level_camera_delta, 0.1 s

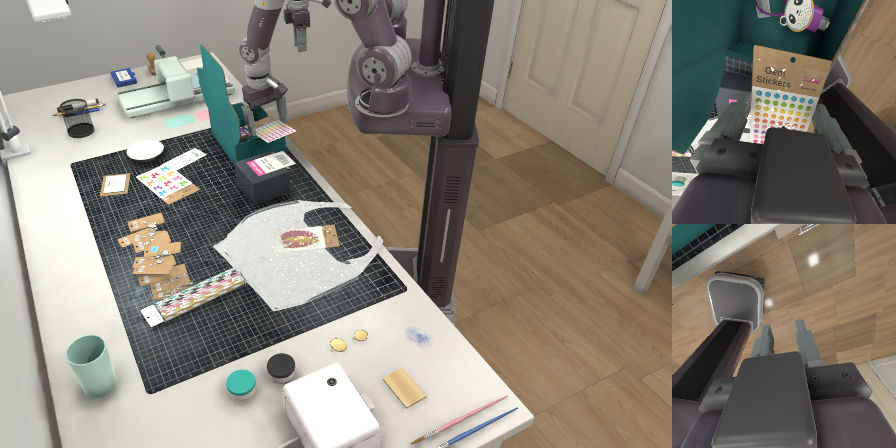R -116 795 1857, 1 100 0, -26 1 96, 34. L -194 865 1480, 8 100 0, 83 -6 56, 89. Base. Camera 1011, 0 64 77, 100 0 0

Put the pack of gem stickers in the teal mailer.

R500500500 L471500552505505506496 B500500500
